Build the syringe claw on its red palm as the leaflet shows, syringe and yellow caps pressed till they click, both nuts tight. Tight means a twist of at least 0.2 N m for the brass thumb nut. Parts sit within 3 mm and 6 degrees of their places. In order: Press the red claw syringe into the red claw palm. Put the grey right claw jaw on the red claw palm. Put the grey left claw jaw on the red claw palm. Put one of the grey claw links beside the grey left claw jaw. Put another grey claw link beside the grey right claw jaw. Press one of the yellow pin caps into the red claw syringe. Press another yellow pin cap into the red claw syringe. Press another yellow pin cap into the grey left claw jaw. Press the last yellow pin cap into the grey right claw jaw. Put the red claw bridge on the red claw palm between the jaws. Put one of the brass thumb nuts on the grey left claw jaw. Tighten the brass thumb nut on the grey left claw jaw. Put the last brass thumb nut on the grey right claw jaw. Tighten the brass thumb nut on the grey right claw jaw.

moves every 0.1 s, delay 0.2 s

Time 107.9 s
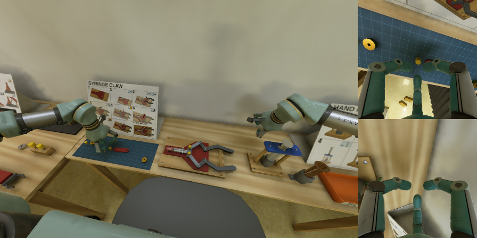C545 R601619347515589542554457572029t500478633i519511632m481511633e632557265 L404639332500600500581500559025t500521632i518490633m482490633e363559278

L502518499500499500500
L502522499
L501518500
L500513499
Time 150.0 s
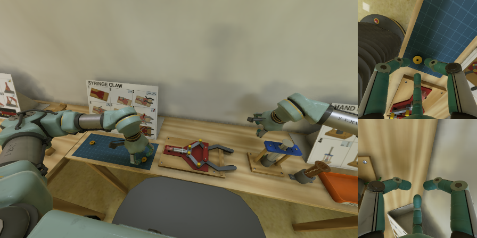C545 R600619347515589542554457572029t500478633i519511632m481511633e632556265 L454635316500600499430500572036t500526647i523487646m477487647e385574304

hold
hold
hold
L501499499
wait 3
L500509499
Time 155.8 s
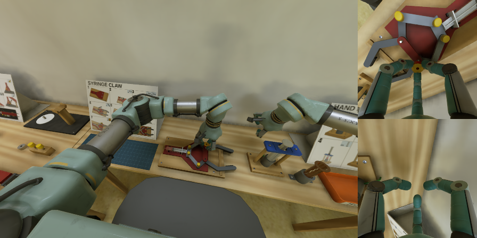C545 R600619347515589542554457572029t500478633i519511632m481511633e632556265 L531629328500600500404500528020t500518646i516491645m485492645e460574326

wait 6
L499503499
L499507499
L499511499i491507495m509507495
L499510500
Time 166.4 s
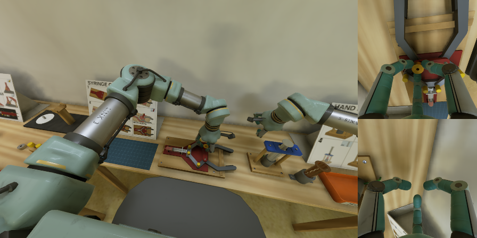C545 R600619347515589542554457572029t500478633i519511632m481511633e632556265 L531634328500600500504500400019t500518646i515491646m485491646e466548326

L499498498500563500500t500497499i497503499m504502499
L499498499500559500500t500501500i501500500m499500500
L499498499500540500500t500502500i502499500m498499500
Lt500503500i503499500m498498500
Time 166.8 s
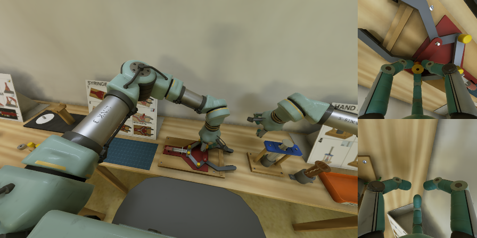C545 R600619347515589542554457572029t500478633i519511632m481511633e632556265 L531634328500600500430500428021t500519646i515490647m484491647e467545326

L498499499500504500500t500503500i503499500m497498500
hold
Li503498500
L499499499500488500500t500501500m498499500
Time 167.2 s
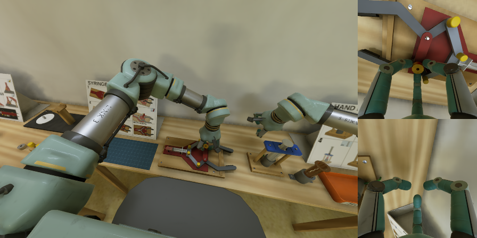C545 R600619347515589542554457572029t500478633i519511632m481511633e632556265 L531634328500600500419500441028t500523646i518489647m481489647e467545326

L499498499500466500500t500501500i502499500
L499498499500447500500e497510502
L499498499500438500500i501500500
L499499499500437500500
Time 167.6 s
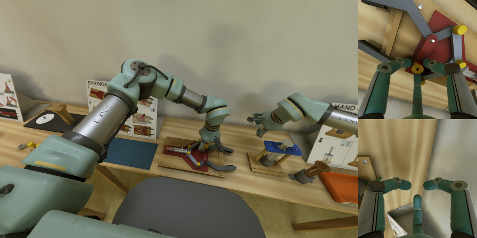C545 R600619347515589542554457572029t500478633i519511632m481511633e631556265 L531634328500600500446500416032t500524646i520488647m479488647e467546326

L499499499501437500500t500501500
L498499499501437500500
L499499499501437499500
L499499499500436499500
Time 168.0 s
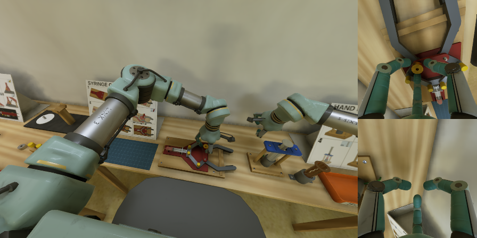C545 R600619347515589542554457572029t500478633i519511632m481511633e632556265 L531635328499600500526500403033t500524646i521488647m479488647e466550327

L498499499500436500500
L499498499500437500500
L499498499501437500500
L499499499500437500500e497516502
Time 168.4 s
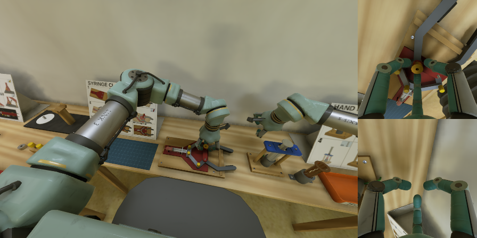C545 R600619347515589542554457572029t500478633i519511632m481511633e632556265 L531635328500600500589500455033t500525646i521488647m479488647e464553327

L499499499500437500500
L499499499500437500500
L499499499501437500500
L498499499501437500500
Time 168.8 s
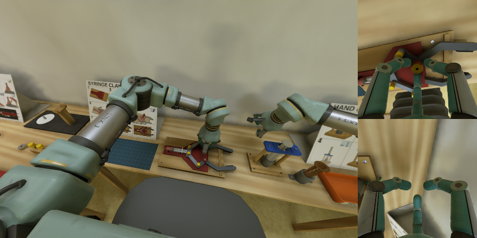C545 R600619347515589542554457572029t500478633i519511632m481511633e632556265 L531635328500600500594500535033t500525646i521488646m479488647e463558328

L499498499501437500500
L499498499500436500500
L499499499500436500500
L499499499500437500500
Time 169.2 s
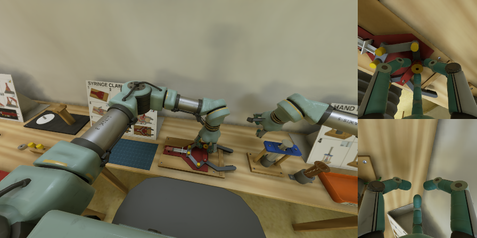C545 R600619347515589542554457572029t500478633i519511632m481511633e632556265 L531635328500600500537500593033t500525646i521488646m479488647e462563328

L499499499500437500500e499520498
L499499499501437500500
L499499499501437500500
L499499499501437500500
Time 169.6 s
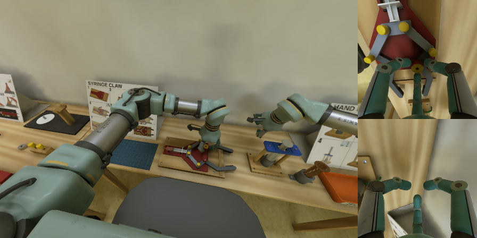C545 R600619347515589542554457572029t500478633i519511632m481511633e632556265 L531635328500600500456500590033t500525646i521488646m479488647e461570327

L499499499500437499500
L499498499500437499500t500496500i496502500m504502500
L498498499500437500500
L499499499500449500500t500496500i496502500m504502500
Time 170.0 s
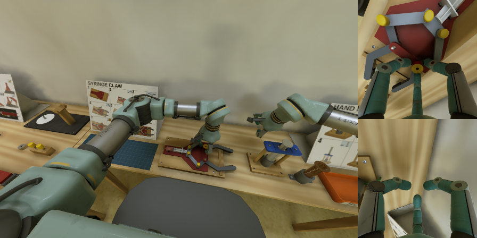C545 R600619347515589542554457572029t500478633i519511632m481511633e632556265 L531635328500600500404500528032t500524646i521488647m479488647e460576326

L499499499500471500500i499501500m501501500
Lt500496498i494504497m506504497
Lt500489496i486508493m514508493
Lm514508493
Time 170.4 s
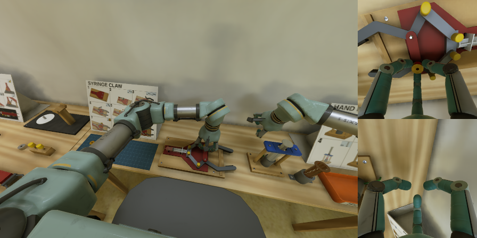C545 R600619347515589542554457572029t500478633i519511632m481511633e632556265 L531635328500600500402500481023t500520646i517491646m483490646e461580325

L499498499500504500500t500488495i485509492m516509491
L499498499500524500500
L499498499500545500500
L499498499500559500500
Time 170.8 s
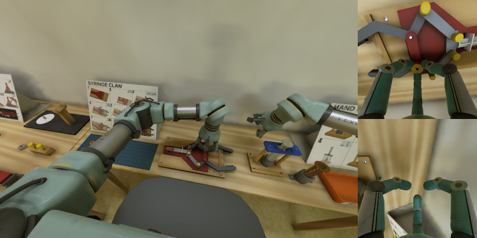C545 R600619347515589542554457572029t500478633i519511632m481511633e632556265 L531635328500600500400500492019t500518646i515491645m484492646e461579325

L499498499500562500500m516507492
L499498499500563499500t500488494i483510490m518508490e501485503
L499498499500563499500t500486493i481511489m520509489
L499498499500564500500t500484492i479512487m522510487
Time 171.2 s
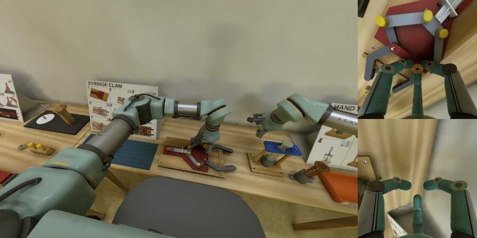C545 R600619347515589542554457572029t500478633i519511632m481511633e632556265 L531635328500600500424500565019t500518646i515491645m484492645e461572327

L499498499500564500500i479513487
L499498499500563500500
L499498499500563500500
L499498499500563500500
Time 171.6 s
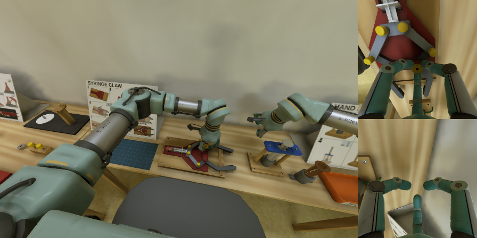C545 R600619347515589542554457572029t500478633i519511632m481511633e632556265 L531634328500600500497500600019t500517645i515491645m485492645e461565328

L499498499500563500500
L499498499500563500500
L499498499500563500500t500486492i480512487m521509488
L499498499500563500500e503491500
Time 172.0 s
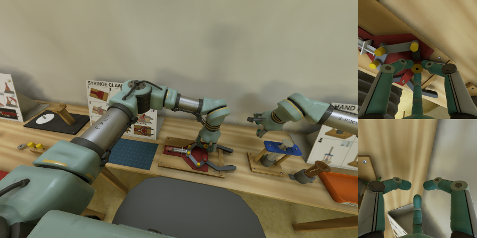C545 R600619347515589542554457572029t500478633i519511632m481511633e632556265 L531634328499600500572500569019t500517645i515491646m485492645e463559328

L499498499499563500500
L499498500499564500500t500485492i479513486m521510487
L499498500500564500500
L499498499500563499500m522511487
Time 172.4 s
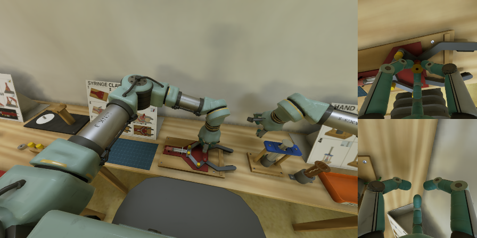C545 R600619347515589542554457572029t500478633i519511632m481511633e632556265 L531635328499600500600501493019t500517645i515491645m485491645e464555327

L499498499500563499500
L499498500500563500500
L499498499500564500500
L499498499500563500500
